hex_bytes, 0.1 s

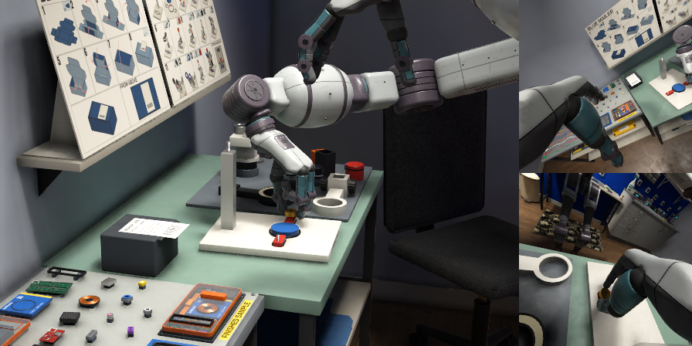R 75 614 1736, 0 100 1, 74 1 -68, 14, tips 22 34 153, 23 83 154, 9 54 93. L 151 236 1269, 0 100 0, 98 0 -22, 119, tips 22 14 152, 30 -130 154, 6 -130 154. Base. Camera 662, 0 30 96, 100 -1 0

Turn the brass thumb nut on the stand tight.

800800800800800800ED27F48108007F77F0800800800800800800800800800800000800800800800800800800800800800800800
